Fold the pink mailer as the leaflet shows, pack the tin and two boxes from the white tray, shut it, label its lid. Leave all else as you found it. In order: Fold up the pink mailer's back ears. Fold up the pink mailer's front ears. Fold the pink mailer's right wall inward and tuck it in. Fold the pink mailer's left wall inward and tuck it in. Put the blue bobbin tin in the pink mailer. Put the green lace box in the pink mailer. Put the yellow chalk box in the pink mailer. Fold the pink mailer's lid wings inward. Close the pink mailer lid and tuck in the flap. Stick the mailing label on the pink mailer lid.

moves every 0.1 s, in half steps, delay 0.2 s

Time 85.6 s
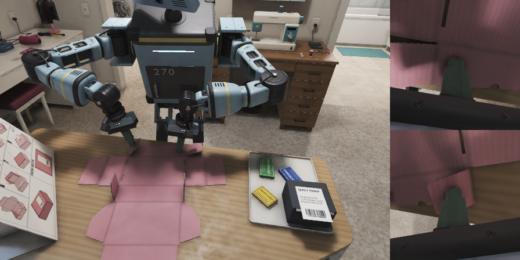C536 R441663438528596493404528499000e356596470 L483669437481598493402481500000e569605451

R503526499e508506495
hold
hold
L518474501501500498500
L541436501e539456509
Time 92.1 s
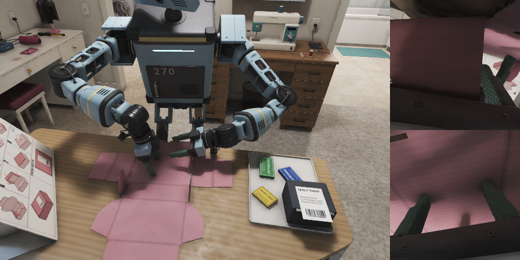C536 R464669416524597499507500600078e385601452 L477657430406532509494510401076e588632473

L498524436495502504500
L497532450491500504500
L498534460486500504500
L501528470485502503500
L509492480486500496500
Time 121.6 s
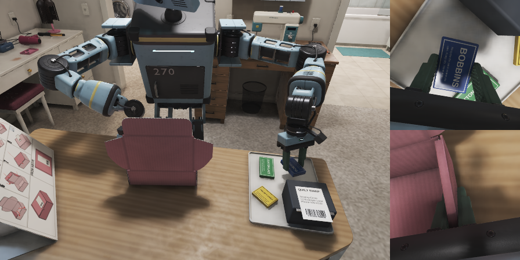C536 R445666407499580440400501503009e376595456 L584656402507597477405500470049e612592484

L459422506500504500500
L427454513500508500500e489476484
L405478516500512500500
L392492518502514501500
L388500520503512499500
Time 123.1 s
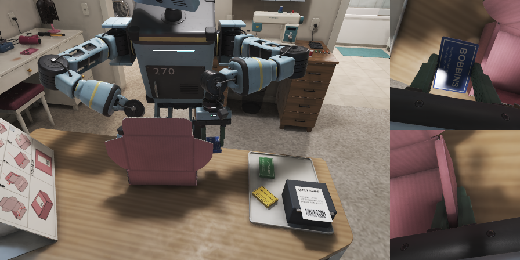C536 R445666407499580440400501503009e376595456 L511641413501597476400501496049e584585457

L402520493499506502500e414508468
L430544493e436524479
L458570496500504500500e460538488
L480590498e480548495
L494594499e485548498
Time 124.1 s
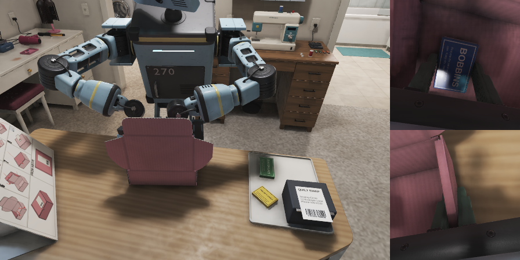C536 R445666407499580440400501503009e376595456 L484668412500597476400500503058e557598447

L500494500
L502458501
L502416501500500500503
L505400503e513444501
L514406504500500500507e519444504
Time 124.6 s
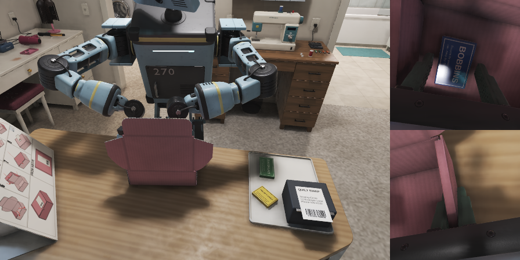C536 R445667407499580440400501503009e376595456 L484662412499597476400500503065e558597447

L540432503
L570458504502502501509
L592478505
L600488503503504499508
L602492504501504498500e588494545
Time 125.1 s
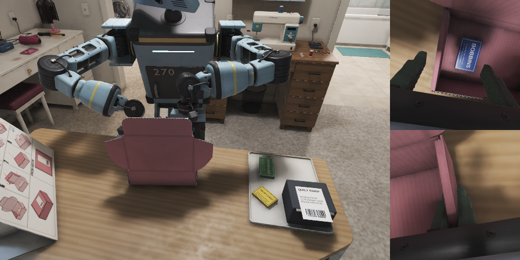C536 R445667407499580440400501503009e376595456 L496643413499597476400500504081e568586449

L604492505500504500504e588494552
L605494511e585500557
L605498515503504499500e579500563
L604498517501506498500
L603500519500506500500
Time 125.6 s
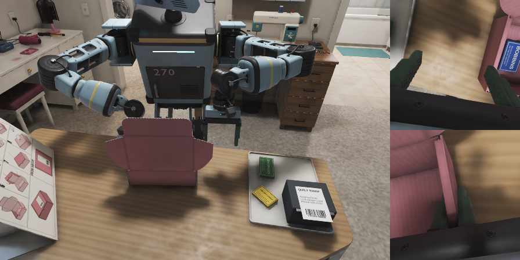C536 R445667407499580440400501503009e376595456 L524641415498597476400500507093e592585462

L603506521502504501500
L604502520502504501500
L603504521500506500500
L597512520500506500500
L569536513
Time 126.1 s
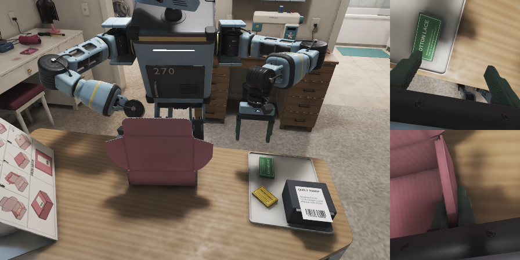C536 R445667407499580440400501503009e376595456 L552641420497597476401500512093e611587482

L536556505501502498500
L515542502
L504514500
hold
hold
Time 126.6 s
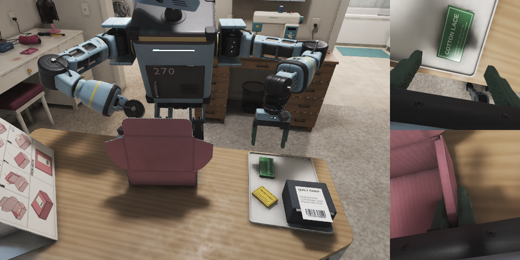C536 R445667407499580440400501503009e376595456 L565650423497597476401500515093e617591495

L499530478500502500485e492502482
L500558456500506500478e484508465
L500564453500506500500
L500556465
L499552478500502500500
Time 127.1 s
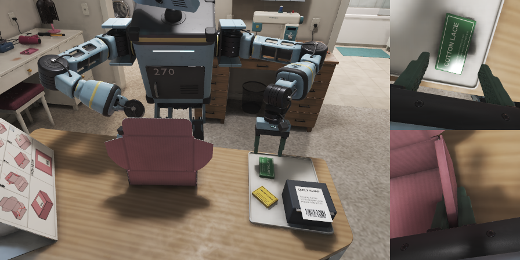C536 R445667407499580440400501503009e376595456 L565657417496597477402500518071e616592491

L499542486
L500524493
hold
hold
L500500500498500499483
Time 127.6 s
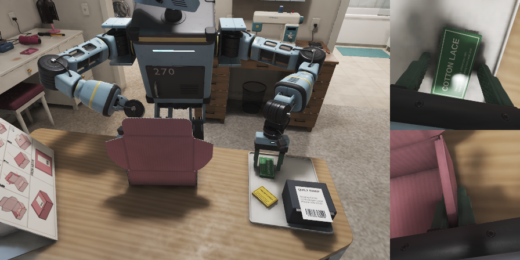C536 R445667407499580440400501503009e376595456 L565668412495597477402500519071e613596485

hold
hold
hold
L500500500502500501483
hold
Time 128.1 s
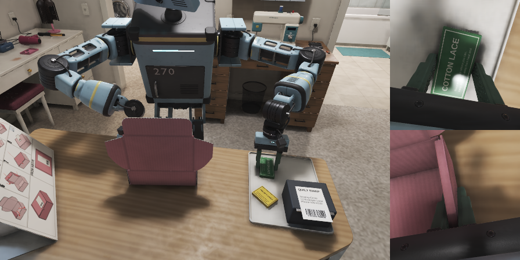C536 R445667407499580440400501503009e376595456 L565668413496597476402501519054e613596486

L498498499500500500500
L499480497
L501458498
L501448498
L498452499
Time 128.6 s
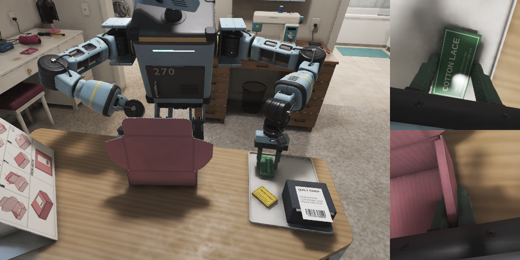C536 R445667407499580440400501503009e376595456 L565665412496597476402500519049e613596486

L498470499
L500490500
hold
hold
hold
L498460499e500482500
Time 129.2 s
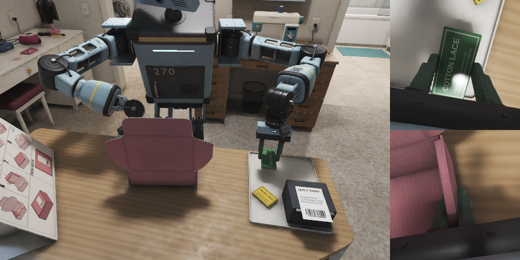C536 R445667407499580440400501503009e376595456 L565656413496597476402500519049e614593487

L492422498e500470500
L469424498500498500500e492474486
L442452501500494500500e482480471
L417474500500492500500
L401488499500492500500
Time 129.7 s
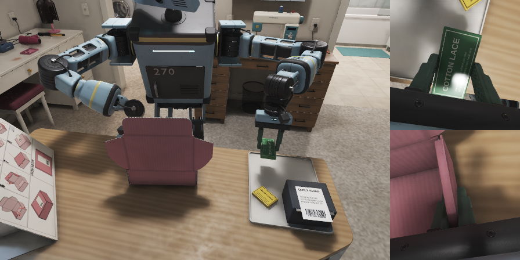C536 R445667407499580440400501503009e376595456 L560644413496597476402500518049e613589486

L397500502501492498500
L395498501500492500500e446488438
L395498501499494502500
L396500499500494500500
L396502499500494500500
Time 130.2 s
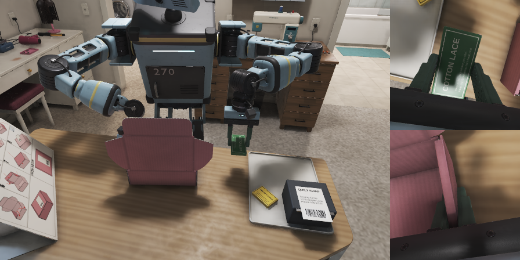C536 R445667407499580440400501503009e376595456 L533641413498597476401500510049e601586470

L395504496500494500500e421496444
L396508495500496500500e412492448
L396508492500496500500
L401510491499496502500
L406518494
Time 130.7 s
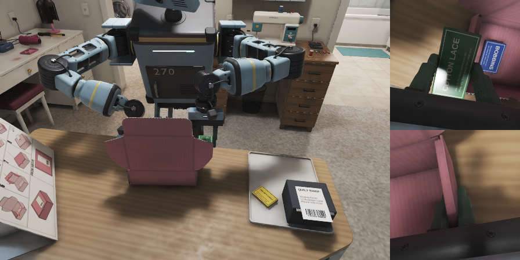C536 R445666407499580440400501503009e376595456 L505642413499597476400501505049e580584455

L427536494497498501500
L452556495e451524485
L476576497
L491582499
L497568501
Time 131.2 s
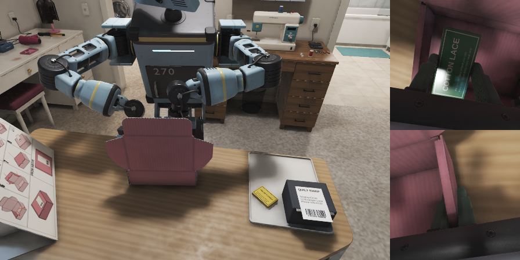C536 R445667407499580440400501503009e376595456 L485652412500597476400500503049e560588447

L500544500500500500510
L500522500
L501508498500500500511
hold
L500492500
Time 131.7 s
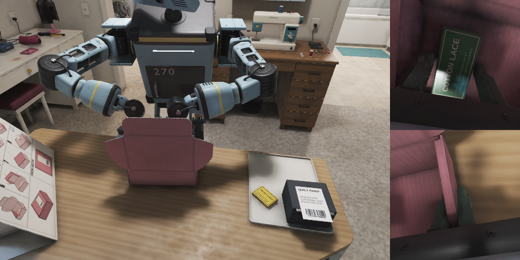C536 R445667407499580440400501503009e376595456 L484665412499597476400500503063e558597447

L501454503e503470499
L502416504500500500505e509448501
L512406503500498500500e519446504
L530420504503494499508
L561448503503490499500
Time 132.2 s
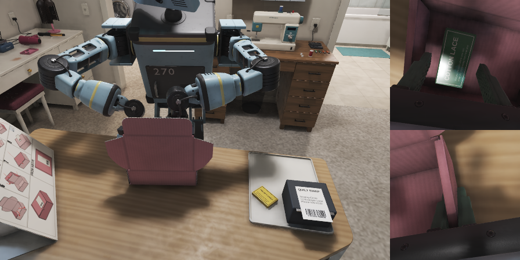C536 R445666407499580440400501503009e376595456 L485653412499597475400500503068e559591447

L589472503500486500508
L602486504500484500500
L606490502500484500506e582488539
L604492494500482500500
L598494479500478500500
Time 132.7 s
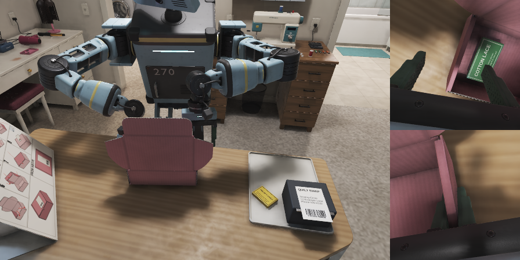C536 R445667407499580440400501503009e376595456 L506642413502597476400500491090e575585452

L592498461503474499500
L588498445501470498500
L582498435500468500500
L581500429500468500500e505500503
L583506426498466499500e494500494
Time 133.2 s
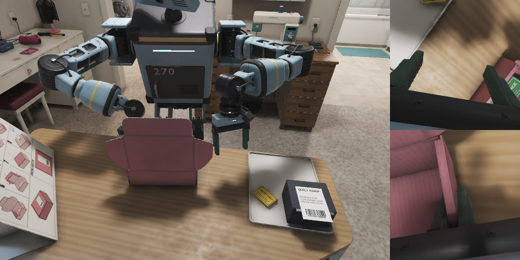C536 R445667407499580440400501503009e376595456 L531641404508597477405500468090e590585461

L577512429498468499500e491506492
L554536451498478499500e491516492
L527556474498488499500
L511542490
L502516497
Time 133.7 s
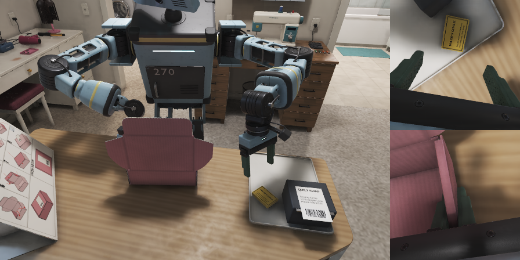C536 R445667407499580440400501503009e376595456 L550646388513597480417500445090e589586460

L498502499500500500500
hold
hold
L511530485500500500486
L522558471500498500479
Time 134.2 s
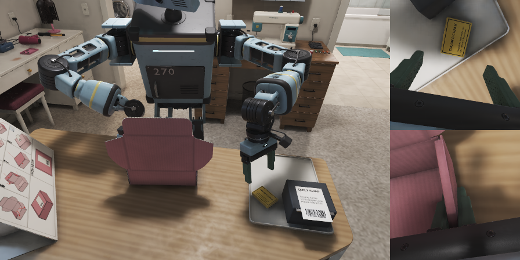C536 R445667407499580440400501503009e376595456 L550650387514597480418500443090e589589460

L522568471
L516558477
L512548484
L506538490
L503524495
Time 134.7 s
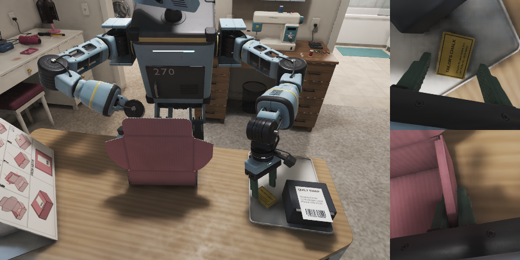C536 R445667407499580440400501503009e376595456 L555664381514597481418500443069e585596458

hold
hold
L500500500500500500484
hold
hold
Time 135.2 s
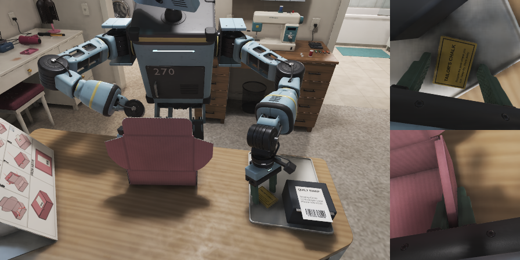C536 R445666407499580440400501503009e376595456 L555668380514597480418500443069e584599457

hold
L500500500500500500483
hold
hold
hold
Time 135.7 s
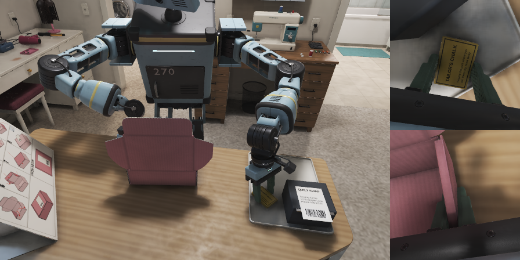C536 R445667407499580440400501503009e376595456 L555668380514597480418500443049e584599457

L501498498
L501480498e501482498
L498458499
L498446499
L500452500
L501472498
hold
